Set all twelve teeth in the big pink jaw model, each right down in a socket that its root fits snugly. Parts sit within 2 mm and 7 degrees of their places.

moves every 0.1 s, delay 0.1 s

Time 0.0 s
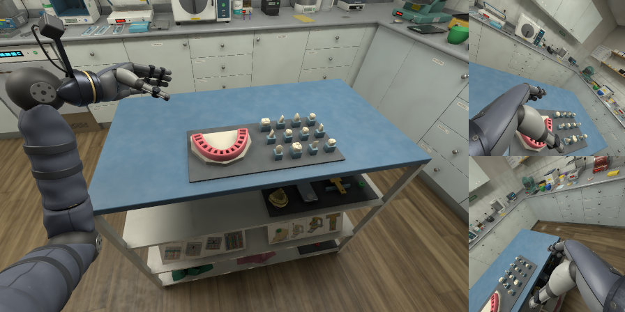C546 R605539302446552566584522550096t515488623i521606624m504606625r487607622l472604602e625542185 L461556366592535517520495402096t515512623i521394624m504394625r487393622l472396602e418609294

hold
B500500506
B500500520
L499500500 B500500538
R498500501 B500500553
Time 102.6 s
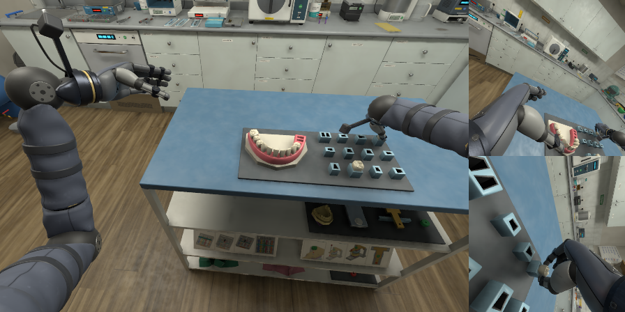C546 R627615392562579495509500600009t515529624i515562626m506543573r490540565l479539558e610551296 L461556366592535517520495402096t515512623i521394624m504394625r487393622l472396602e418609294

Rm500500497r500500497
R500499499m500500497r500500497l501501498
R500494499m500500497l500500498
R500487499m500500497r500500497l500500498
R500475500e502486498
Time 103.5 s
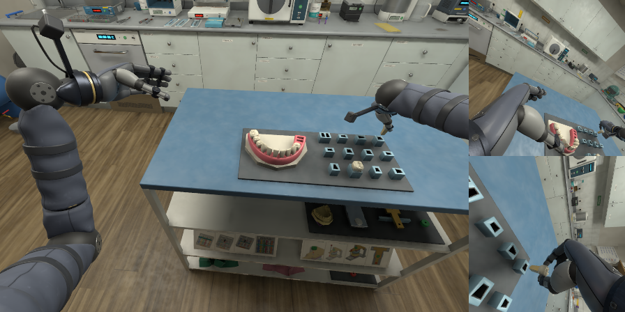C546 R626602392562579496508500600009t515529624i515562625m507544565r491540558l479540553e612545294 L461556366592535517520495402096t515512623i521394624m504394625r487393622l472396602e418609294

R471481493500487500500
R463490491499484500500m500501499r499501499l500501499
R459496491500482500500
R457500491500481500500e508495490
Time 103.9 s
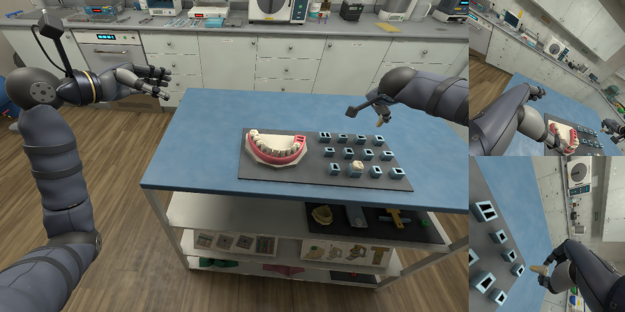C546 R612594389561579508487500599009t515529624i515562625m507544563r490541557l478541551e617540288 L461556366592535517520495402096t515512623i521394624m504394625r487393622l472396602e418609294

R457500490500480501500r500501499
R458500490500480501500
R458500490500481500500
R458500491499481500500
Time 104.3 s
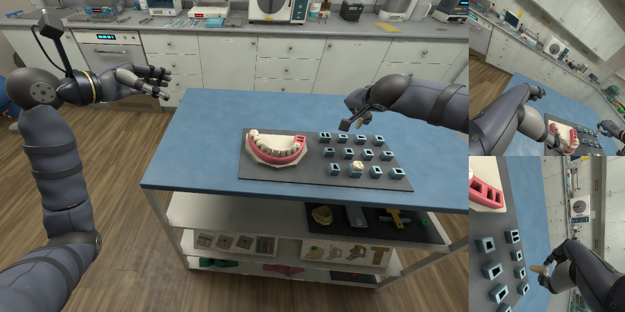C546 R596594386557579524462499592009t515529624i515562625m507545563r490542556l478542551e619539286 L461556366592535517520495402096t515512623i521394624m504394625r487393622l472396602e418609294

R458500491499481500500e500496499
R458500491500481501500e499495500
R459500490500481501500
R459500491500480500500
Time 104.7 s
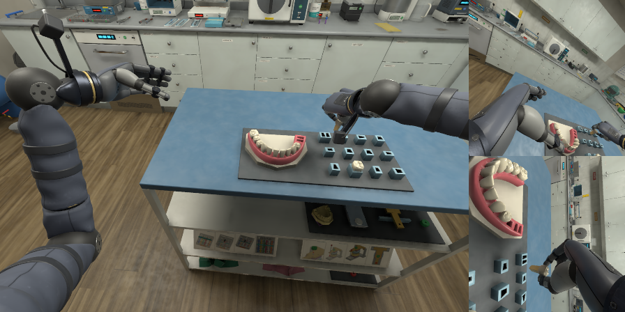C546 R575594382547579540435500576009t515529624i515562625m507545563r490542556l478542551e619538285 L461556366592535517520495402096t515512623i521394624m504394625r487393622l472396602e418609294

R459500491500481500500
R462500492500482500500
R467500493500484501500
R476500495500488501500e495495504
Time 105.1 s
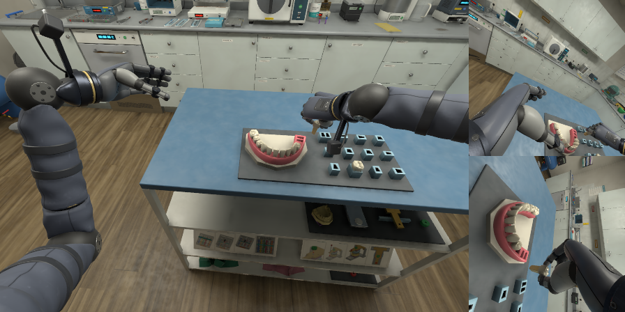C546 R558594379535578552417500555009t515529624i515562625m507545563r490542556l478542551e617537287 L461556366592535517520495402096t515512623i521394624m504394625r487393622l472396602e418609294

R484500496500493500500
R492500498500497500500
R497502499
hold
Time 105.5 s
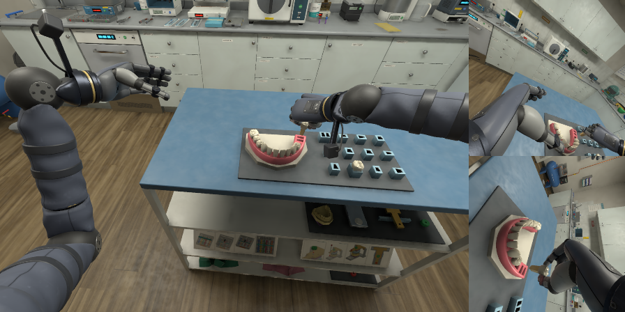C546 R552594378530578555412500548009t515529624i515562625m507545563r490542556l478542551e616536288 L461556366592535517520495402096t515512623i521394624m504394625r487393622l472396602e418609294

hold
hold
R501506500
R501512500
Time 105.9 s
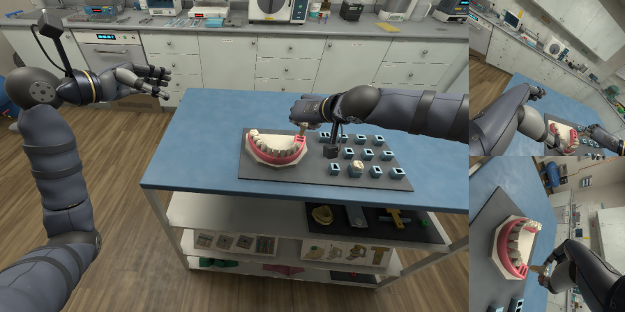C546 R552595378529578555412500548009t515529624i515562625m507545563r490542556l478542551e616537289 L461556366592535517520495402096t515512623i521394624m504394625r487393622l472396602e418609294

R501516500
R501517500500499500500
R500516500
R500514500
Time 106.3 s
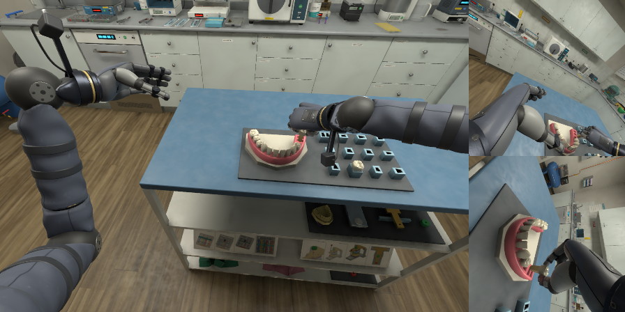C546 R552602378529579555412500547009t515529624i515562625m507545563r490542556l478542551e616541289 L461556366592535517520495402096t515512623i521394624m504394625r487393622l472396602e418609294

R500513500
R500514500
R500514500
R499513500t500509498i501492498
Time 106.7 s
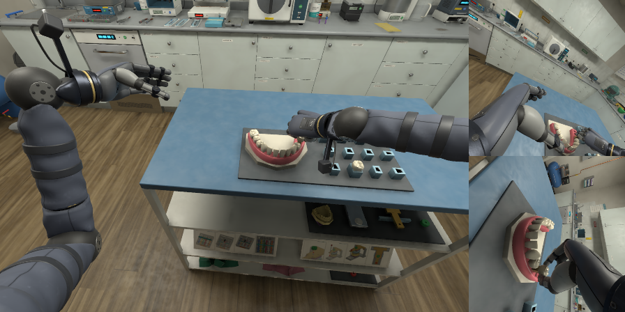C546 R552608378529579555412500547009t515529624i515562625m507545563r490542556l478542551e616545290 L461556366592535517520495402096t515512623i521394624m504394625r487393622l472396602e418609294

R500509500t500503499i500497499
R500506500t500499500i500501500
Rt500498500i500502500
Rt500497500i500503500
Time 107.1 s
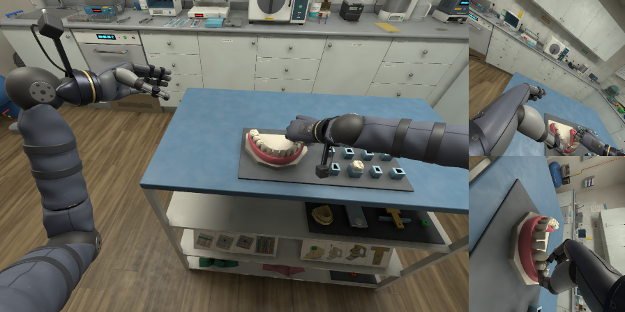C546 R552611378529579555412500547011t515528624i515563626m507545563r490542556l478542551e616547290 L461556366592535517520495402096t515512623i521394624m504394625r487393622l472396602e418609294

Rt501496500i500504500
Rt500495500i500506500m500498503r500500503l500498504
Rt500498500m500499507r500499504l500499503
Rm499499509r500498507l501498506
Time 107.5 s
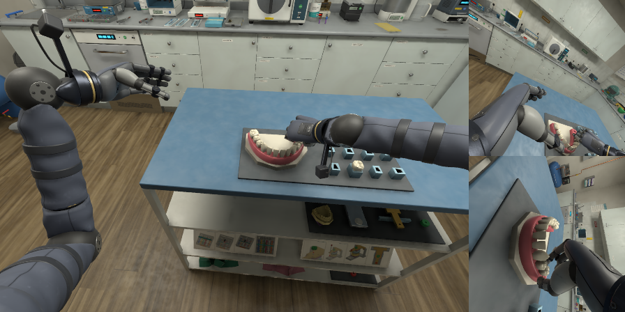C546 R552611378529579555412500547018t515523624i515568626m507544565r490542557l478541553e616547290 L461556366592535517520495402096t515512623i521394624m504394625r487393622l472396602e418609294

R500499500r500500504l500500503
R500494500m500500502r500500504l500500503
R500486499m500500502r500500502l500500502
R501477499m500500502r500500502e501482497
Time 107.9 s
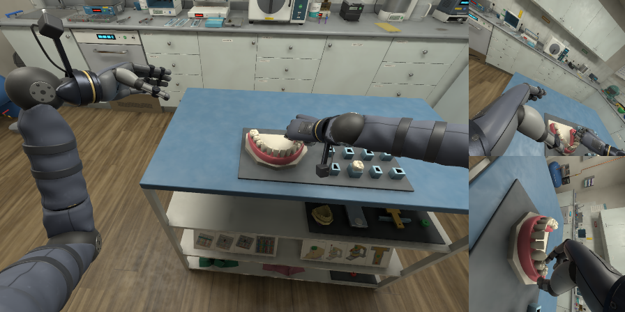C546 R552608378529579555412500547019t515523624i515571626m506543572r490541564l478540557e616545290 L461556366592535517520495402096t515512623i521394624m504394625r487393622l472396602e418609294

R503472498t500496500i500503500r500500502
R509475495500498500500l501500501
R519483490499495500500t500497500r500499501
R532491484500491500500r500499501
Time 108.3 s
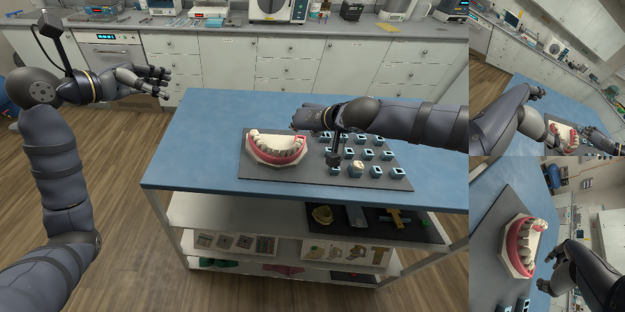C546 R557598376527579555410500544023t515520624i515573626m506543574r490541566l479540559e620538285 L461556366592535517520495402096t515512623i521394624m504394625r487393622l472396602e418609294

R541497478500488500500l500499501
R546500476499488500500
R545500476499488500500e526516459
R546501476499487500500
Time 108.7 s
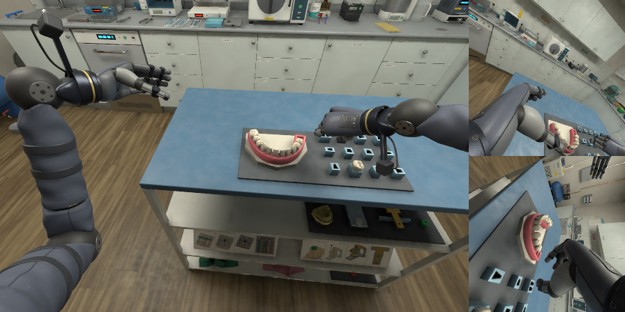C546 R572597368519579559405500530024t515520624i515574626m506543574r490540566l479539560e628537273 L461555366592535517520495402096t515512623i521394624m504394625r487393622l472396602e418609294

R546502476500487500500
R540503480500489500500
R532506484500491500500
R520513490499494500500
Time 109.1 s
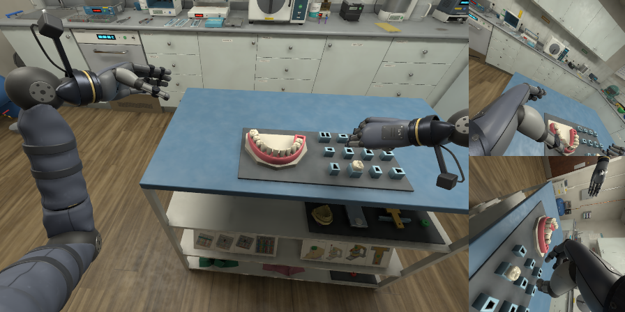C546 R590599358507578562401500512024t515520624i515574626m506543574r490540566l479539560e637547255 L461555366592535517520495402096t515512623i521394624m504394625r487393622l472396602e418609294

R510520495499497500500
R504519498
R501513499
R500506500
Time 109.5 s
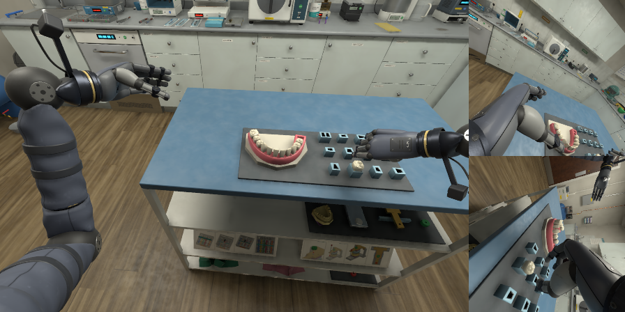C546 R593605357506579561400500509024t515520624i515574626m506543574r490540566l479539560e637550254 L461556366592535517520495402096t515512623i521394624m504394625r487393622l472396602e418609294

R500502500
hold
hold
R499506500
R499512500
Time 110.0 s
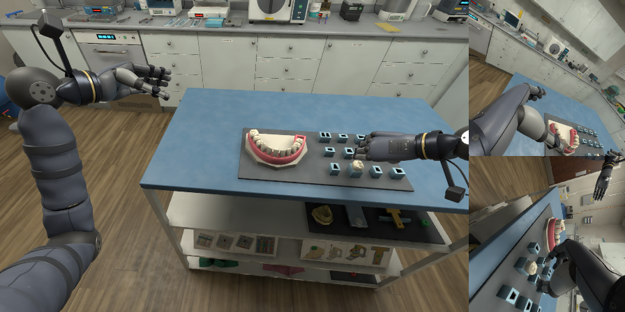C546 R593606357506579561400500509024t515520624i515574626m506543574r490540566l479539560e637550254 L461556366592535517520495402096t515512623i521394624m504394625r487393622l472396602e418609294

R499517500
R500516500t500504500i500495500e499502504
R500514500t500505500i500494500
R500509500t500505500i500494500
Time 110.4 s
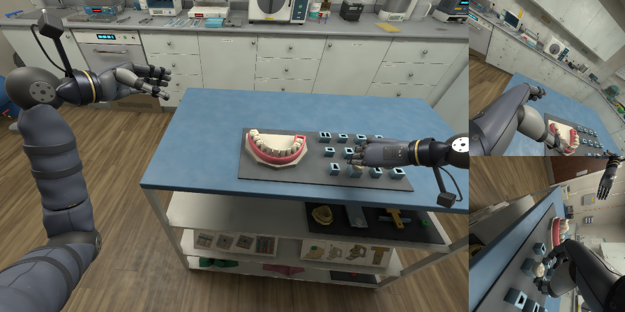C546 R593614357506579561400500509021t515522624i515571626m506543574r490540566l479539560e637552256 L461556366592535517520495402096t515512623i521394624m504394625r487393622l472396602e418609294

R500505499t500504500i500494500
Rt500504500i500494500
Rt500501500i500497499
Rt500505499i500494498m500500499r500500499l500500499
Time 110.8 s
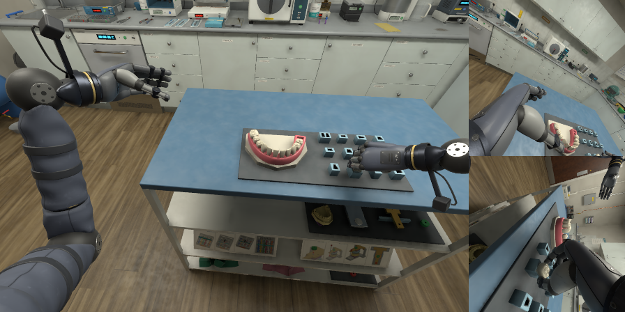C546 R593615357506579561400500509015t515525624i515567626m506543574r490540566l479539560e637553256 L461556366592535517520495402096t515512623i521394624m504394625r487393622l472396602e418609294

Rt501509498i501490497m500500497r500500497l501500497
Rt501511497i502488497
Rm500500497r500500497l501501497
Rt501511498i502487497m500500497r500500497l501500497
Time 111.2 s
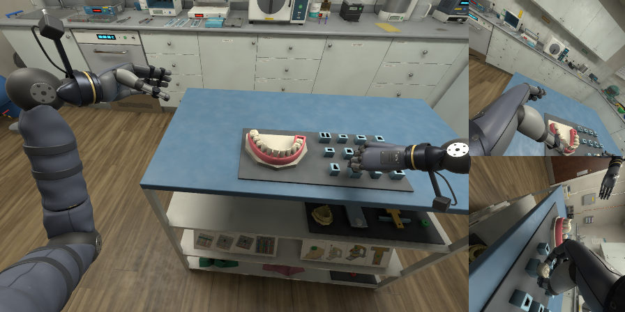C546 R593615357506579561400500509014t515526624i515566625m506543571r490540564l479539558e637553256 L461556366592535517520495402096t515512623i521394624m504394625r487393622l472396602e418609294

R500499500m500500497r500500497
R500495499m500500497r500500497l500500498
R500488499t501511497m500500497r500500497l500500498
R500477500
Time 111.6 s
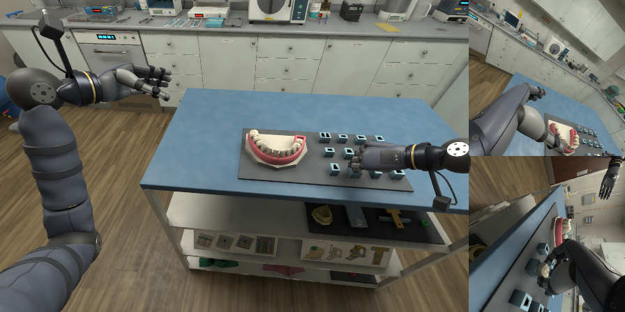C546 R593615357506579561400500509014t515526624i515566626m506543568r490540561l479539555e637552256 L461556366592535517520495402096t515512623i521394624m504394625r487393622l472396602e418609294

R499468501m500500497r500501497l500501498
R496465503
R491467506500501500500e498488504
R480474514500503500500m500501498r499501499l500501499e495486515
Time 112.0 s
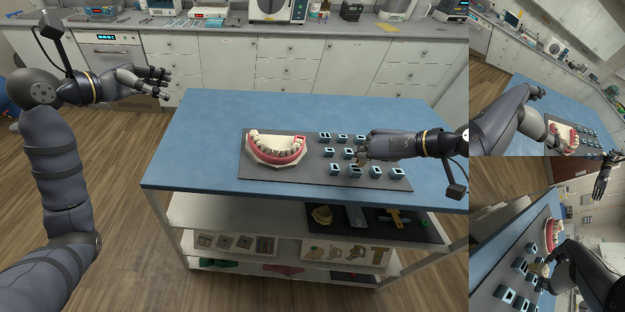C546 R593603357506579561400500510014t515526624i516565626m506543565r491541557l479540552e637549254 L461556366592535517520495402096t515512623i521394624m504394625r487393622l472396602e418609294

R470481522500505500500
R462489528500507500500
R458495531500508500500m500501500r500502499l500501499
R456499532500508500500e477482541
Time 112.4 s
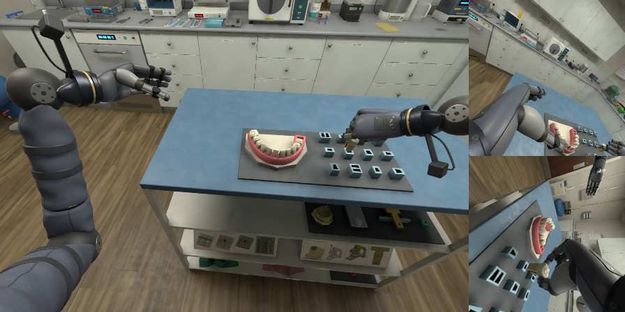C546 R579594367511579560402500518014t515526624i516565626m506544563r490541557l478541551e631542269 L461556366592535517520495402096t515512623i521394624m504394625r487393622l472396602e418609294

R457500532501507500500e472480542
R460499529501507500500e470482539
R464499526501506500500e470484534
R473499520501505500500
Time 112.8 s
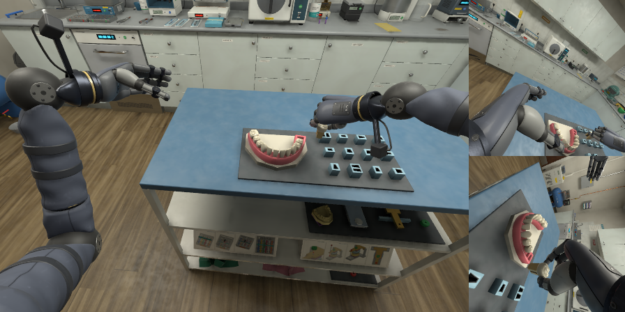C546 R562594380517579559404500528014t515526624i516565626m506545563r490543556l478542550e619535285 L461556366592535517520495402096t515512623i521394624m504394625r487393622l472396602e418609294

R482500513500503500500
R492501506500502500500
R498502502
hold
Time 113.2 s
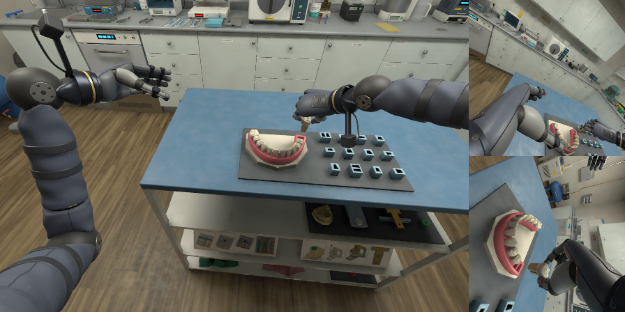C546 R555594385520579558405500532014t515526624i516565626m506545563r490543556l478542550e614533290 L461556366592535517520495402096t515512623i521394624m504394625r487393622l472396602e418609294

hold
hold
R500504499
R500509499
R500514500
